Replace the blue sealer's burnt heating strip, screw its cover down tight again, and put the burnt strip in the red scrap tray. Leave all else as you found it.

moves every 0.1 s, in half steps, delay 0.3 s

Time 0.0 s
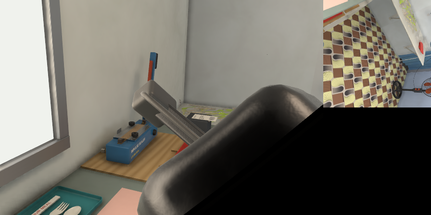C516 R529538307530550581590458492142t500418647i571541647m429541647e466490183

hold
R500494500
R500482500e502484498
R500468500e504466496
R500456500e504458496
R500446502e502460496
R500450500e502462498
R500456500e502460498
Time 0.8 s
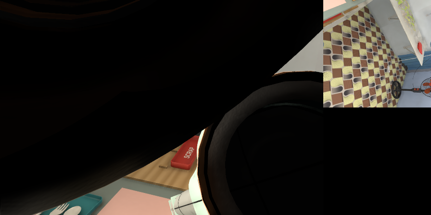C516 R529533306530550581590458492142t500418647i571541647m429541647e466487182

R500460502e502460498
R500460502e502460498
R500460500e502460498
R500464500e502460498
R500472500e502458500
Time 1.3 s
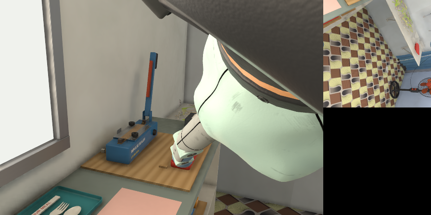C516 R529520307530550581590458493142t500418647i571541647m429541647e467476182

Re502472500
hold
hold
R500498496
hold
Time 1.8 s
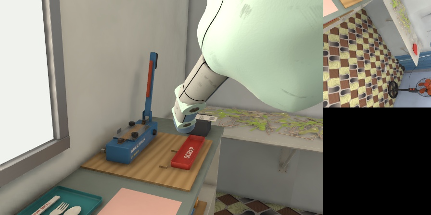C516 R529514307530550581590458493142t500418647i571541647m429541647e468466182

hold
B500499501
B500497503
B501494506
B501492510
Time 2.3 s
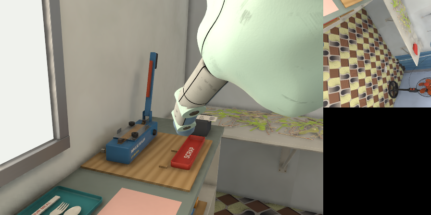C516 R529514307530550581590458493142t500418647i571541647m429541647e468466182

B502489513
B502486515
B502484518
B502482521
B503480523
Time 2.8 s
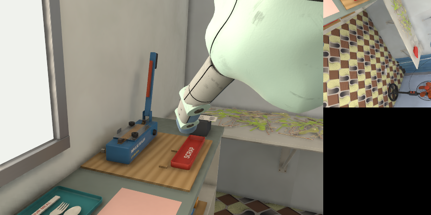C516 R530514309528550582591458495142t500418647i571541647m429541647e472466182

B503477526
B504475528
B504473530
B504472532
B505470534
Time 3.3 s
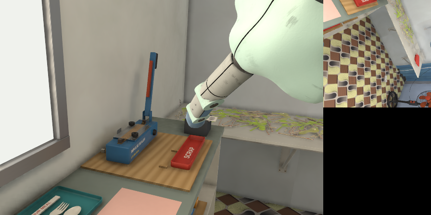C516 R532514315520550584591458503142t500418647i571541647m429541647e485466183

B505468537
B505466539
B505465540
B506464541
B506463542
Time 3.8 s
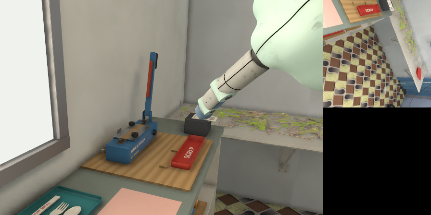C516 R535514324509550586589458515142t500418647i571541647m429541647e504466187

B506462544
B506462544
B507461544
B507459545
B506460545
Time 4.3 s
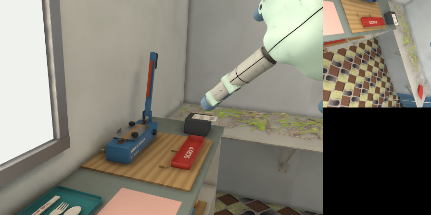C516 R537514336496550586586458529142t500418647i571541647m429541647e528466195

B506459547
B507460546
B507461545
B506461545
B506462543
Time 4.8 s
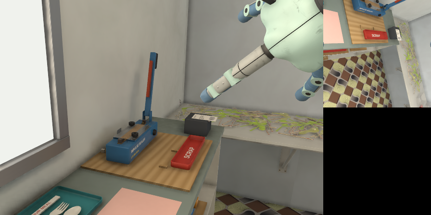C516 R537514348481550584580458543142t500418647i571541647m429541647e552466209

B506462543
B506462543
B506464541
B506465540
B505467538
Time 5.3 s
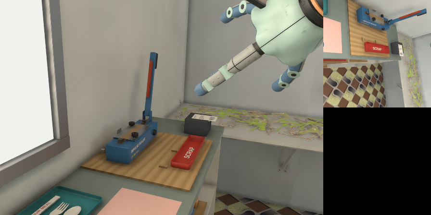C516 R535513361467550580571458556142t500418647i571541647m429541647e573466226

B505468536
B504470534
B504472532
B504474530
B504475528
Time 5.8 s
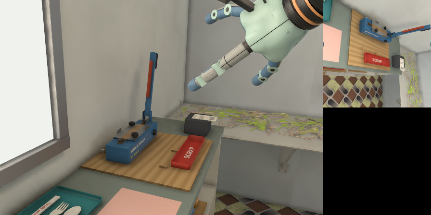C516 R531514371456550574563458565142t500418647i571541647m429541647e588466243

B503477526
B503479524
B502482521
B502485517
B502487514
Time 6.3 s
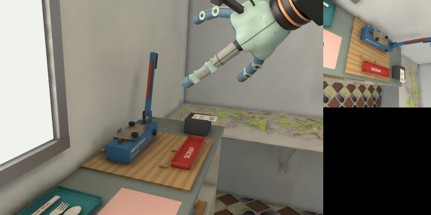C516 R527514378448550569555458572142t500418647i571541647m429541647e599466258

B502489512
B501492510
B500495506
B500497503
hold
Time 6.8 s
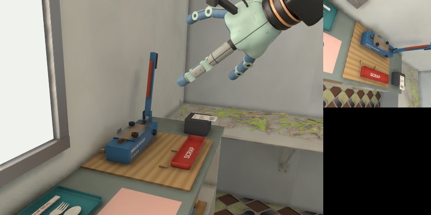C516 R525514382444550566551458575142t500418647i571541647m429541647e604466267

B501498500
B501495500
B501492501
B501490501
B502487501
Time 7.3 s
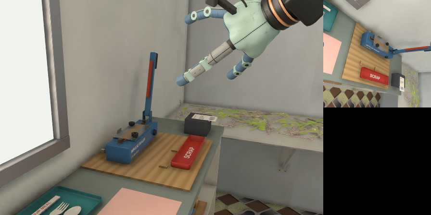C516 R525513383444550566550458575142t500418647i571541647m429541647e605466269

B502485501
B503482501
B503480502
B503478502
B503476502
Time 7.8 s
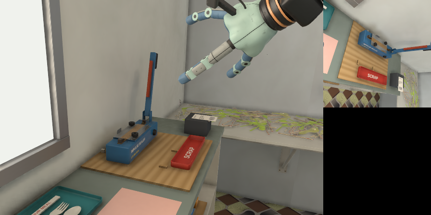C516 R526513389444550566550458576142t500418647i571541647m429541647e606466274

B504473502
B504471502
B505469502
B505468502
B505467502
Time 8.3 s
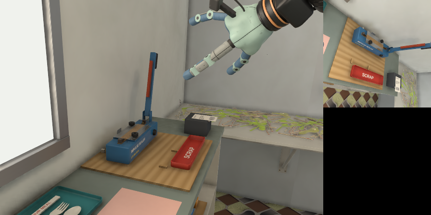C516 R529513401443550565550458576142t500418647i571541647m429541647e610466287

B505466502
B505464503
B505463503
B506461503
B506461503
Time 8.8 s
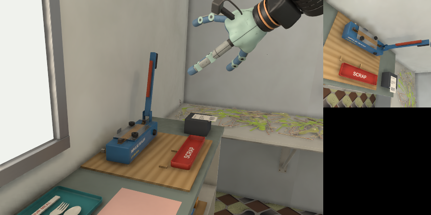C516 R533513419443550565549458576142t500418647i571541647m429541647e614466304

B506460503
B506460503
B506460503
B506460503
B506460502
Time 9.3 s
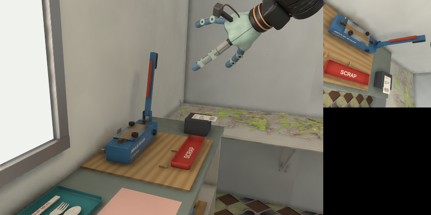C516 R537513439442550564548458577142t500418647i571541647m429541647e619466325

B506461502
B506460503
B505461503
B505462503
B505463503
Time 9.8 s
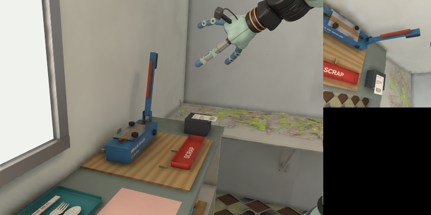C516 R541513459441550563547458577142t500418647i571541647m429541647e625466346

B506464503
B506465502
B505467502
B504468502
B504469502
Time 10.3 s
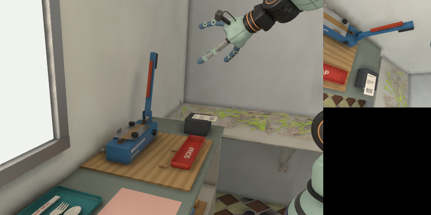C516 R544514479440550563546458578142t500418647i571541647m429541647e630466367

B504471502
B504473502
B504475502
B504478502
B503480502
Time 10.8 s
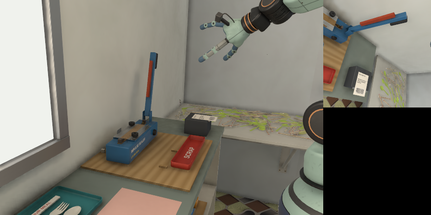C516 R547514495440550562546458578142t500418647i571541647m429541647e633466384

B502482501
B502485501
B502487501
B502489501
B501492500
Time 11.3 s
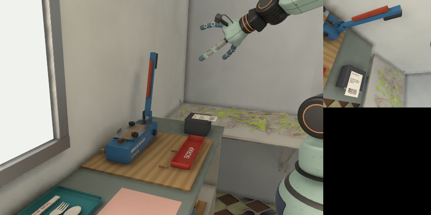C516 R549514506440550562545458579142t500418647i571541647m429541647e636466396

B501495500
hold
hold
hold
hold
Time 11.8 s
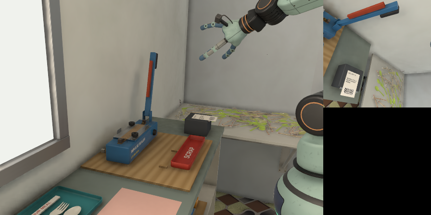C516 R550513510439550562545458579142t500418647i571541647m429541647e637466401

hold
hold
R496502498t500501500i499500500m501500500
R478514493492502500500t500512500i490494500m510494500
R457526486486506499500
R443532483482508499500t500510499i491495499m509495499
